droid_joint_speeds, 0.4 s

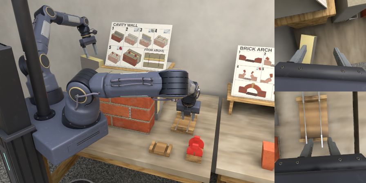R joints 64 62 55 90 -77 42 -6, 535 -387 102, 34 15 -93, 39 -92 0, 39. L joints 32 45 16 56 -15 76 -102, 566 420 275, 5 -26 -96, -99 -12 -2, 75. Torso joints 563. Base. Camera -400 -891 766, 66 61 -44, 67 -74 -2

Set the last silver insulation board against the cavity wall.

[0.00, 0.00, 0.00, 0.01, 0.00, 0.00, 0.00, 0.64, -0.17, 0.57, -0.04, -1.14, -0.11, 0.61, -0.32, 0.32, 0.000, 0.000, 0.000, 0.000]
